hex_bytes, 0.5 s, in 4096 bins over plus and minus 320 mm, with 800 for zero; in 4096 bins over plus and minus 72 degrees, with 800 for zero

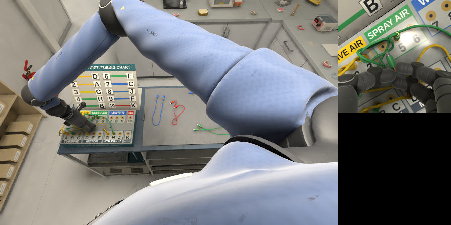R -464 820 420, 4 98 19, 82 8 -57, 0, tips 0 -9 160, 15 10 160, -15 5 162. Base. Head -25 58. Camera 899, 0 85 52, 100 0 0

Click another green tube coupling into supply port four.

7F980E851800800800FFB800800800800800800800800800800800800800800
